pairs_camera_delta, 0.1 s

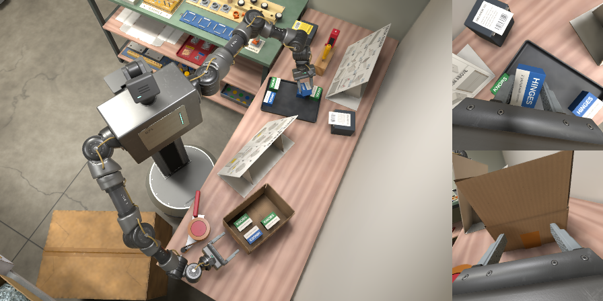R 16 428 1422, 75 -49 44, 64 70 -31, 90. L 431 -339 1668, 27 71 65, -96 21 17, 51. Base. Camera 2342, -2 -38 -92

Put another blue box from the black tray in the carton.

R: position x=-1 y=+1 z=+0 rotation rx=+0.1 ry=+0.1 rz=+0.0 | L: position x=+32 y=+34 z=-58 rotation rx=-14.1 ry=+2.6 rz=-7.8 grip=-5 | base forward=+0 left=+0 turn_left=+0.0
